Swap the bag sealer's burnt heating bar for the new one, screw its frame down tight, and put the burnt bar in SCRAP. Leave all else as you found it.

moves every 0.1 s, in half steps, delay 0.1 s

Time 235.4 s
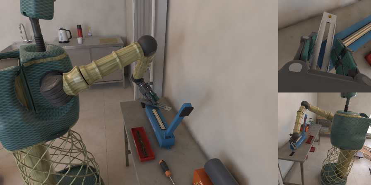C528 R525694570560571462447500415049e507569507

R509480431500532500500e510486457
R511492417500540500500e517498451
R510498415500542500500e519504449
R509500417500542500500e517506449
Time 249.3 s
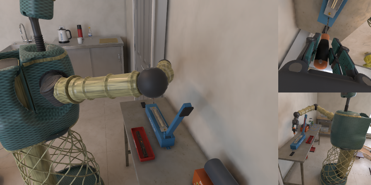C528 R524655553482585550406500467033e510578409

hold
R497504501
R499512502
R499524504
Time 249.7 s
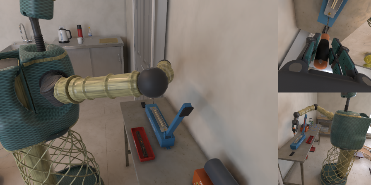C528 R524656553482585550406500466033e510578409

R498534506
R498532506502500501500
R499524504
R499516502
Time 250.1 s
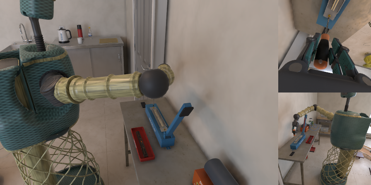C528 R524663554482584550406500466033e511580411

R497510503
R497506503
R498504506
R499504504e503512503
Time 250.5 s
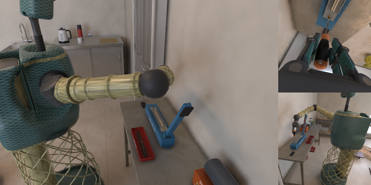C528 R524665554482585550406500466033e511581412

Re502510501
hold
hold
R497502501494500498500
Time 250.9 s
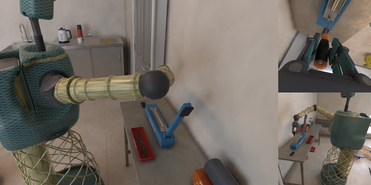C528 R524665554482584550406500466033e512582412

R499502502487500496500
R501500498475500492500
R501498498464500488500
R500498500459500484500
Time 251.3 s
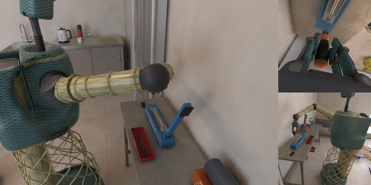C528 R524664554485590540406499466033e512577416

R500498500459500484500e498432586
R502498501459502484500
R503500499461502483500
R502500501471500486500
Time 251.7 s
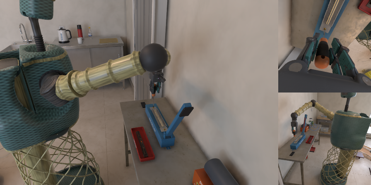C528 R524663554494599513406499466032e512563433

R502502501480500489500
R502502501487500494500
R502504501
R502504501
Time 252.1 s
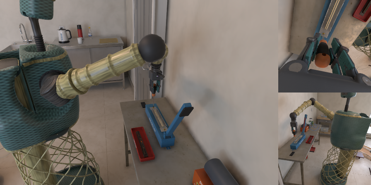C528 R524663555499600501406499466031e510556444

Re501502503
hold
hold
R492504504499542497500
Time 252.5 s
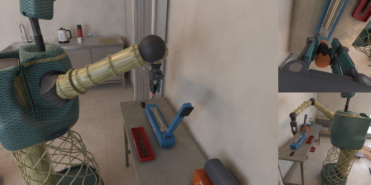C528 R524662555499600501406499466031e511556444

R484506505499586497500e485464526
R481506506499602497500e482460530
R485504508500604500500e480460527
R489504509501604504500e480462533
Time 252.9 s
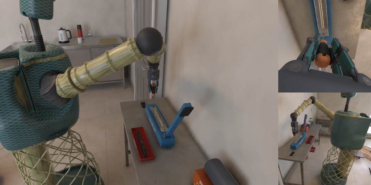C528 R521663555501600500404501527031e508550448

R490504511501604504500e479462537
R489504513501606504500e476460540
R489504513501608503500e472458545
R493504515501608503500e471460547
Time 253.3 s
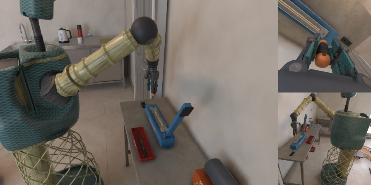C528 R519663557501600500453501588031e502540456

R497504516503610505500e470460551
R501504515503610505500e467460554
R504504514501610503500e464462557
R504504512501610503500e461464559
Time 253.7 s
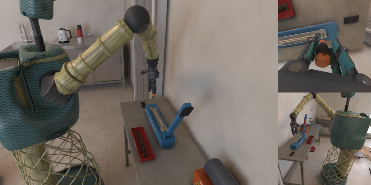C528 R519663560500600500534500594031e495530468

R508504509501610503500e456464561
R506504506499582502500e467476548
R501504503497536501500
hold
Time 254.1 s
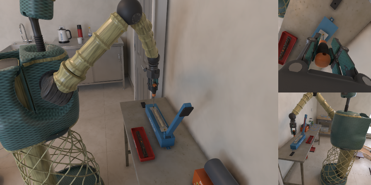C528 R521663562500600500585500552031e487523479

R499504497499500502500
hold
R497498501
R499490504
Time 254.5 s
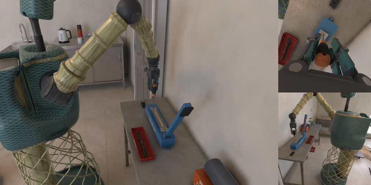C528 R521663562500600500586500551031e486523480

R493484502499470502500
R489488496500422500500e532522450
R489496490500394500500e545538435
R492500487500386500500e548544434
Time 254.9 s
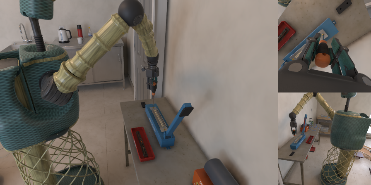C528 R519661561500600500560500580031e488524475

R492500487500386500500e545546437
R492498485499386497500e541548440
R499498485501388498500e536548443
R503500484500390500500e534548450
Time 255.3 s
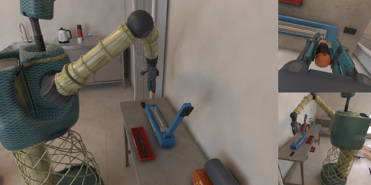C528 R518660558501600500477500597031e498534461

R507502485498392499500e531548453
R508500488499394497500e527546458
R510500491500396500500e523542463
R511498493500398500500e521540469
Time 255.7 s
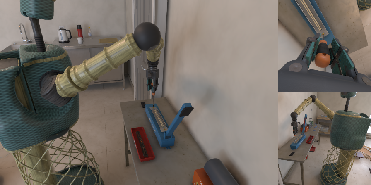C528 R520660555500600500413500549031e505545450

R512500496501400498500e519540475
R513500498501402498500e518538479
R515500501499400497500e518536485
R513498504499400497500e516534489
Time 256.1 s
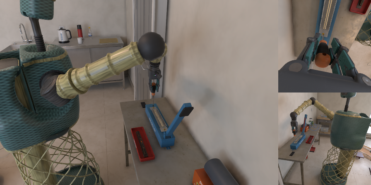C528 R523661554500600500403500474031e509554444

R512498508500402500500e513532492
R510500508500402500500e512530496
R509500511501400498500e513530498
R506500515501400498500e513528500
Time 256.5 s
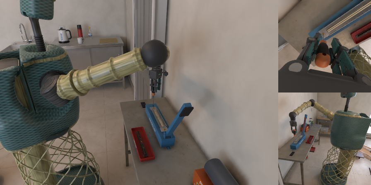C528 R526661556500600500448500415031e513561442

R503500516500398500500e512528508
R501498515500396500500e511526506
R499498516501396498500e510524508
R497500516501398498500e510524508
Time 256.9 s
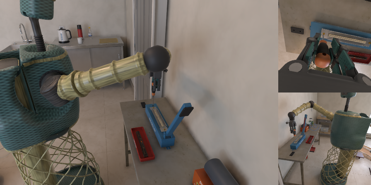C528 R526660559499600500524500403031e515567443

R497500509500428500500e507518504
R499498504500470500500
hold
hold
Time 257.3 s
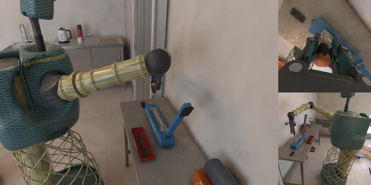C528 R526660561499600500562501421031e517570444

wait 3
R498500499
hold
R501500498
hold
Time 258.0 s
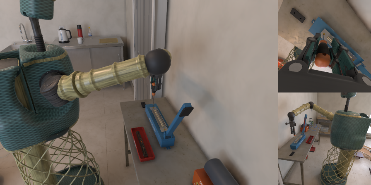C528 R526661561499600500562501421031e517570444

hold
R500504500
R502510501
R502512501
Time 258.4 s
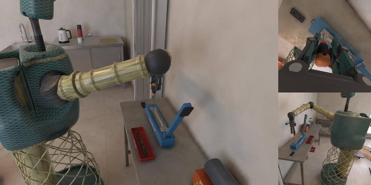C528 R526661560499600500562501421031e517571444

R500512500
hold
hold
hold
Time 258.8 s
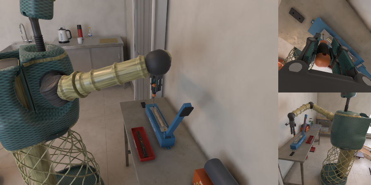C528 R527663560499600500562501421031e517571444

R499506496500544500500e498494499
R499506491500588500500
R498506489500602500500e492480493
R498506489499602502500e492482493
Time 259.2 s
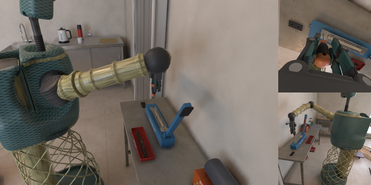C528 R527663559500600500524500403031e516569444

R496506486501602503500e492482493
R494506487501600503500e491478495
R491506489500600500500e490474499
R488506492499600502500e488472504
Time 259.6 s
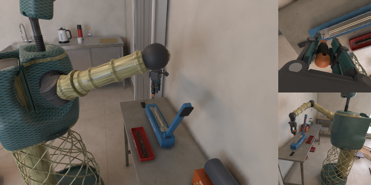C528 R526663556500600501450501413031e514564442

R487506494499602502500e487470508
R487506494499602502500e487468508
R485506495499602502500e487468513
R486504497499600504500e487468521
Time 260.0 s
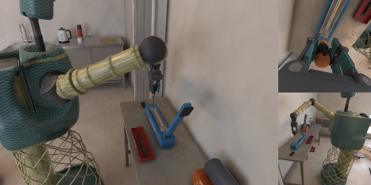C528 R523663554501600501404501472031e511557443

R485504501499600504500e485464526
R484504505497602503500e483462532
R485504508499604504500e482462536
R488504511499606504500e481462538
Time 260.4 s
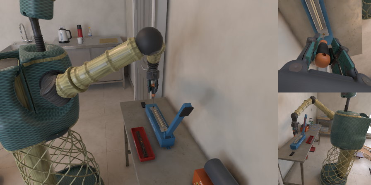C528 R520663555502600501412501547031e507549448

R489504513499604504500e479462544
R491504514501604504500e476462545
R495504515501606504500e473460548
R499504516501610504500e471460554
